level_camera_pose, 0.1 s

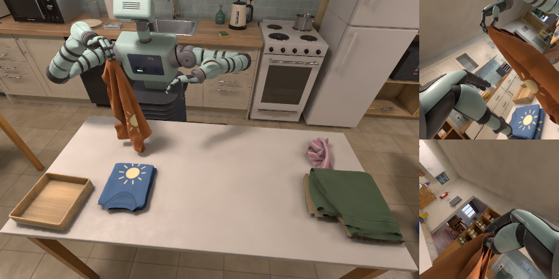R -349 346 769, 52 63 -57, 43 -77 -47, 0, tips 13 41 101, 19 49 105, 4 47 104. L -136 507 791, -50 76 -43, 57 65 49, 78, tips 12 7 104, 17 -82 106, 3 -86 106. Base. Camera 1610, 2 70 72, 100 -2 0
R413587442552563443543423453000t500500500i500500500m500500500 L466627448450576457557565549078t500500500i500500500m500500500 B500500500

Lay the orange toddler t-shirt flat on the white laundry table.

R413582441554559440539419456000t504522486i498479490m500492496 L467625449446571455555570546078i500497498
